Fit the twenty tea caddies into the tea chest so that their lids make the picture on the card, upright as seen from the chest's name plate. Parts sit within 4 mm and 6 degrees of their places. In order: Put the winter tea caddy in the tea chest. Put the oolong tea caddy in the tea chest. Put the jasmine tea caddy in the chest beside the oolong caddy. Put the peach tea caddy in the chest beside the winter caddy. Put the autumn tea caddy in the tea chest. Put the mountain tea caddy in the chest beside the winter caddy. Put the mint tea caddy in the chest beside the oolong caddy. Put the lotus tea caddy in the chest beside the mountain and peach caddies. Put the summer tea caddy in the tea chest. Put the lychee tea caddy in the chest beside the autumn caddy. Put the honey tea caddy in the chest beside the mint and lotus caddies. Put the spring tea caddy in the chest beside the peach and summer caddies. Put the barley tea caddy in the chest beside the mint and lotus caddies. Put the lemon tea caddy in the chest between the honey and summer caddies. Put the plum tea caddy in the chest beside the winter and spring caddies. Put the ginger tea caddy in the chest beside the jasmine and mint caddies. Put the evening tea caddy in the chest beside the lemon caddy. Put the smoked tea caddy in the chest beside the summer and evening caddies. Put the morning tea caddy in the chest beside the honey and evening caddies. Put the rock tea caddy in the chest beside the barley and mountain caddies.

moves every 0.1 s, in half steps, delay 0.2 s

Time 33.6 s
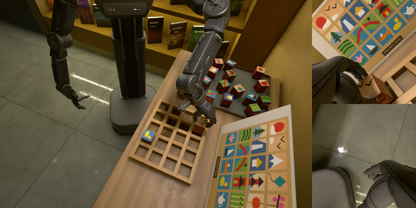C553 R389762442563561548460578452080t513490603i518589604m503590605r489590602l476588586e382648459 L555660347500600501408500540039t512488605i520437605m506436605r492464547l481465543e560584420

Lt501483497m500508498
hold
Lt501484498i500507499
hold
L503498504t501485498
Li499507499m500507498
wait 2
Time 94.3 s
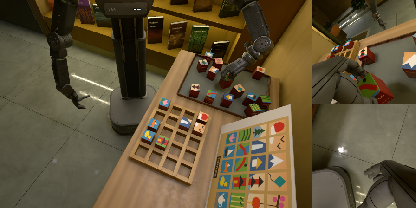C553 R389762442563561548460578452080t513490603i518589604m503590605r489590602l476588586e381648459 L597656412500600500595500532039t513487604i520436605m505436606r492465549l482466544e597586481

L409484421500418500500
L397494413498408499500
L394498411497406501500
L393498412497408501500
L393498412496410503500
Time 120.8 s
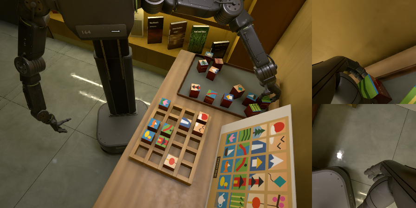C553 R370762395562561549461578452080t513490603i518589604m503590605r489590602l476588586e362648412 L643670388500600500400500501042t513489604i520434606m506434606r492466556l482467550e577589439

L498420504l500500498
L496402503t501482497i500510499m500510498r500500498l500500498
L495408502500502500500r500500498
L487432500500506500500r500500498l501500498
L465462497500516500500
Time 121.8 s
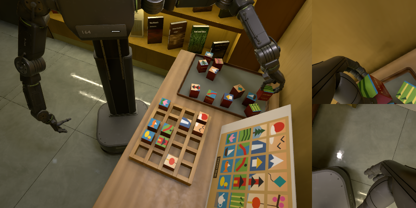C553 R370762395562561549461578452080t513490603i518589604m503590605r489590602l476588586e362648412 L632650386501600500402501521039t513487604i520436605m505435606r492467549l482466544e577578453

L340500482499580502500
L338500481501582503500
L338500481501582503500t501483497i499508499m500508498r499499499
L337500482501582503500
L337500482501582503500r500499500e496492507
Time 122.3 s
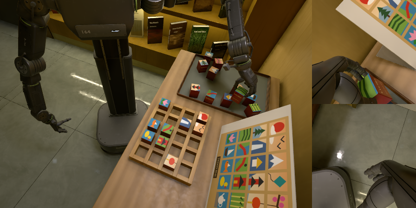C553 R370762395562561549461578452080t513490603i518589604m503590605r489590602l476588586e362648412 L599650382501600500430501572039t512487604i520436605m505435606r492466548l482465543e573572465

L337500482501582503500r500499500
L338500481499582502500
L338502481499582502500
L340502480501580503500
L347506481501576503500
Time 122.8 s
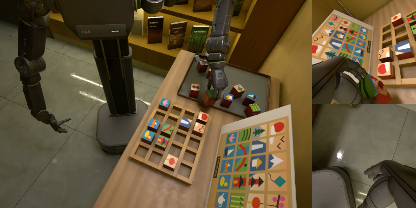C553 R370762396562561549461578452080t513490603i518589604m503590605r489590602l476588586e362648412 L561650377501600500490500600039t512487604i520436606m506435606r492464547l482465543e573570464

L367526485501566503500
L392546489499554502500
L429558493499536502500
L458554498499522502500
L481536501
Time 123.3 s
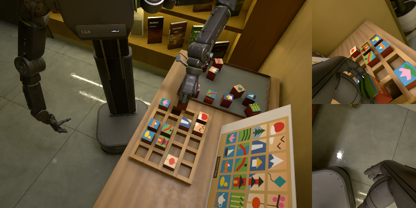C553 R370762395562561549461578452080t513490603i518589604m503590605r489590602l476588586e362648412 L535655373501600500534500594039t512487604i520436606m506435606r492464547l482465543e576576454

L492518502
hold
hold
Lt502483497
hold
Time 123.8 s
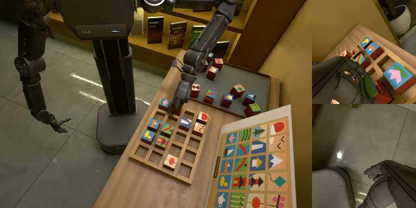C553 R370762395562561549461578452080t513490603i518589604m503590605r489590602l476588586e362648412 L532661373500600500540500592039t512487604i520436606m506435606r492464547l482465543e577581449

hold
hold
L501498503
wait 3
L499500502
L498500499499498497500
L498504499
L497506501
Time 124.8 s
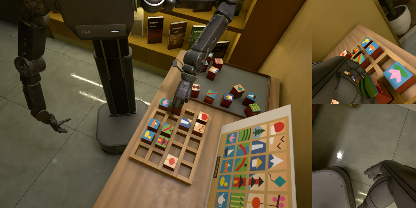C553 R370762395562561549461578452080t513490603i518589604m503590605r489590602l476588586e362648412 L532661373500600500540500592039t513487604i520436606m506435606r492464547l482465543e577581449

L499508502
L499510502
L499512502
L499512502
L499512502
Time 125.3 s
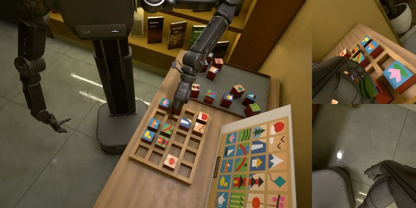C553 R370762395562561549461578452080t513490603i518589604m503590605r489590602l476588586e362648412 L532663373501600499539500592039t513487604i520436606m506435606r492464547l482465543e577582448

L498512504
L498512504
L499512502
L499512502
L499512502
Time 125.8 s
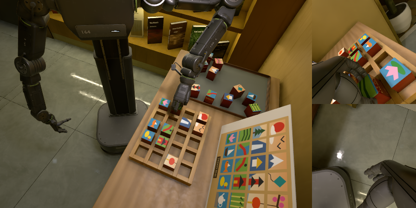C553 R370762395562561549461578452080t513490603i518589604m503590605r489590602l476588586e362648412 L532666373501600499539500592039t513487604i520436606m506435606r492464547l482465543e577583447

L499512502
L499512502
L499512502
L499508502
hold
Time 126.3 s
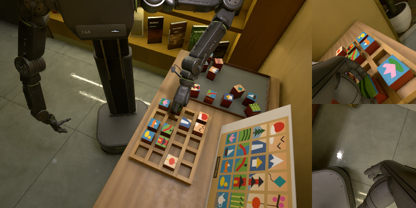C553 R370762395562561549461578452080t513490603i518589604m503590605r489590602l476588586e362648412 L532669373501600499539500592039t513487604i520436606m506435606r492464547l482465543e577585445

L499498502
hold
hold
hold
hold
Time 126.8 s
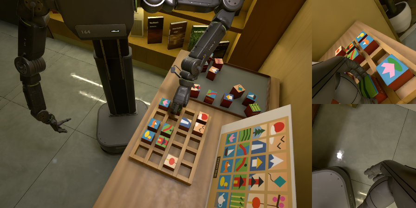C553 R370762395563561549461578452080t513490603i518589604m503590605r489590602l476588586e362648412 L531670373501600499539500592039t513487604i520436606m506436605r492464547l482465543e577585445

hold
Lt501486498i499507499m499507498
L501498503t500494500i500503500m500503500
L501496503t500501500i500499500m500499500
L501492503t500501500i500499500
L499478502t500501500i500498500m500498500
L502460501500498500500t500502500i500498500m500498500
L515446506500488500500t500505500i500495500m500495500r500500501l500500501
L536444513502474501500t500503500r500500503l500501503
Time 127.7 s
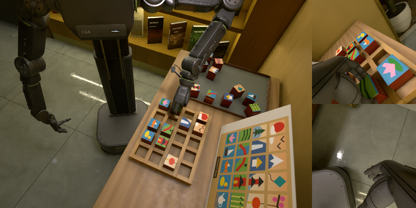C553 R370762395562561549461578452080t513490603i518589604m503590605r489590602l476588586e362648412 L532668373501600499539500592043t513490605i520434606m506434606r492464547l482465543e577584446

L570460522501450503500r500501503
L603478528499428502500r500502505l500502504
L624494535499412502500r500501504l500500503
L635498536500406500500r500501504
L637500537500404500500r500500502l500500501
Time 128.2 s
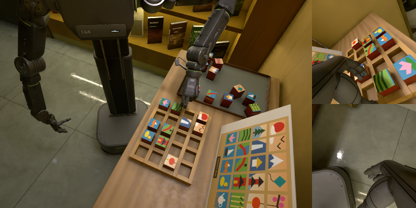C553 R370762395563561549461578452080t513490603i518589604m503590605r489590602l476588586e362648412 L545659377500600500507500600051t513493605i520429606m506429606r492466552l482467547e575574457

L638500538501402498500r500500502l500500501e490496535
L638500538501402498500
L638500538501402498500
L635506536501404498500l501501501
L625514533499410497500
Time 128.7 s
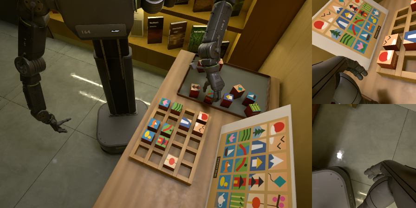C553 R370762395563561549461578452080t513490603i518589604m503590605r489590602l476588586e362648412 L572659384499600500445499584051t513493605i520429606m506429606r492466555l481466549e573572464

L597524527501428498500
L567528518501450498500
L535522510501474498500
hold
hold
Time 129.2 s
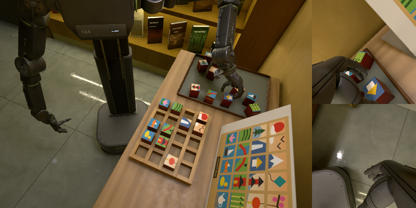C553 R370762395562561549461578452080t513490603i518589604m503590605r489590602l476588586e362648412 L596662390499600500407499537051t513493605i520429606m506429606r492466556l482467550e574575461

hold
hold
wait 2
L497500501
hold
hold
